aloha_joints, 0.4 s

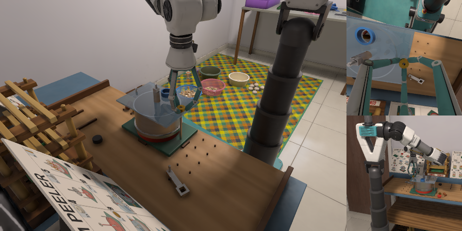R joints 34 48 -60 126 53 -97 -5, 421 -184 167, -1 0 -100, 32 95 0, 22, tips 0 -18 198, 15 8 199, -15 8 199. Torso joints 540. Base. Camera 866 172 567, -60 -53 -60, -65 76 -2
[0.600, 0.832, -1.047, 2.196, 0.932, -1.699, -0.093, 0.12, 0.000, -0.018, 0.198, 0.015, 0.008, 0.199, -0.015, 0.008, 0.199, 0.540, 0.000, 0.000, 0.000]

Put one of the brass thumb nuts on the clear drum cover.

[0.460, 0.750, -0.875, 2.191, 0.852, -1.799, 0.935, 0.04, 0.000, -0.003, 0.194, -0.009, -0.005, 0.189, 0.008, -0.006, 0.189, 0.539, 0.000, 0.000, 0.000]
